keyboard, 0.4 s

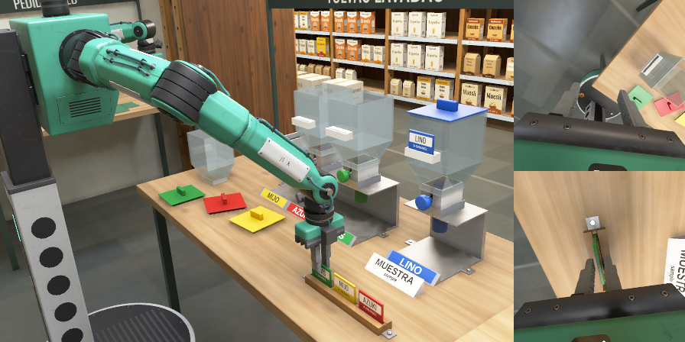R 104 645 1019, 1 100 1, 85 -2 53, 15. L -437 349 1922, 0 100 1, 86 1 -50, 60. Base. Camera 710, -3 36 93, 100 8 0

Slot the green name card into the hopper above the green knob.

R> r5 x15
